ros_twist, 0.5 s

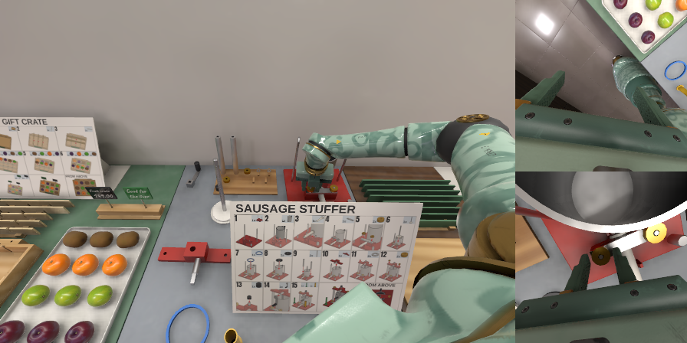R 451 -448 75, 12 -18 -98, -64 -76 6, 37. L 301 443 342, 1 0 -100, 0 -100 0, 110. Base. Camera 116 -41 625, 63 -36 -69, -49 -87 0

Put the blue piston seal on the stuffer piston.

right_twist: {linear: {x: 0.024, y: 0.081, z: 0.105}, angular: {x: 0.02, y: 0.00, z: 0.03}}
right_gripper: {position: 0.026}
left_twist: {linear: {x: 0.000, y: 0.000, z: 0.000}, angular: {x: 0.00, y: 0.00, z: 0.00}}
left_gripper: {position: 0.110}
cmd_vel: {linear: {x: 0.000, y: 0.000}, angular: {z: 0.000}}
